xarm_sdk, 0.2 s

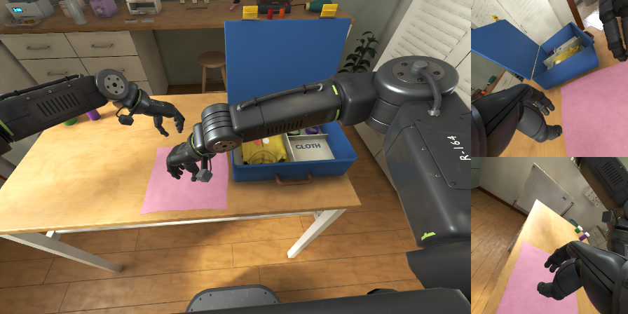R 407 99 121, -3 2 -100, 35 94 1, 27, tips 12 20 104, 18 59 106, 3 59 105, -11 60 102, -23 61 92. L 580 155 114, -1 -3 -100, -40 92 -2, 27, tips 13 -20 105, 18 -59 105, 3 -59 106, -11 -60 102, -23 -61 92. Base. Camera 130 -5 541, 62 -5 -79, -8 -100 0
right.set_servo_cartesian([406.7, 99.0, 120.7, 179.4, -1.9, 159.3])
right.set_gripper_position(283)
right.move_thumb(12.1, 19.9, 104.2)
right.move_index(17.8, 59.3, 105.5)
right.move_middle(3.5, 59.3, 105.4)
right.move_ring(-10.9, 60.0, 102.3)
right.move_little(-22.7, 61.0, 91.7)
left.set_servo_cartesian([580.2, 154.6, 114.2, -178.6, -1.3, -156.6])
left.set_gripper_position(287)
left.move_thumb(12.8, -19.6, 104.7)
left.move_index(18.1, -59.2, 105.4)
left.move_middle(3.2, -59.5, 105.6)
left.move_ring(-10.5, -59.6, 102.4)
left.move_little(-23.2, -61.1, 91.5)
base.move(0.0, 0.0, 0.0)

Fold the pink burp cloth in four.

right.set_servo_cartesian([394.9, 135.4, 110.5, 179.5, -1.1, 163.3])
right.set_gripper_position(282)
right.move_thumb(12.2, 19.7, 104.3)
right.move_index(17.8, 59.4, 105.5)
right.move_middle(3.5, 59.4, 105.4)
right.move_little(-22.8, 60.8, 91.7)
left.set_servo_cartesian([586.2, 179.0, 102.9, -179.0, -1.1, -161.3])
left.set_gripper_position(284)
left.move_thumb(12.9, -19.8, 104.7)
left.move_index(18.0, -58.8, 105.4)
left.move_middle(3.3, -59.6, 105.5)
left.move_little(-23.2, -60.9, 91.5)
base.move(0.0, 0.1, 0.0)
